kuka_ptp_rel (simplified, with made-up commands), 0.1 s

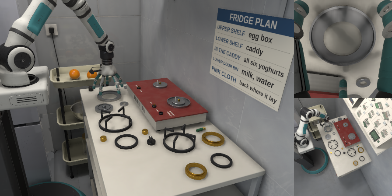R joints -30 33 112 0 35 -18, 483 248 59, 0 0 -100, 67 74 0, 158, tips 0 -89 146, 85 -28 147, 52 71 146, -52 72 147, -85 -27 146. Torso joints 697. Base. Camera 242 -1101 626, 31 85 -42, 94 -33 2

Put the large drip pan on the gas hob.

PTP_REL {A1 0.10, A2 0.94, A3 -0.17, A4 0.00, A5 -0.76, A6 -0.10}
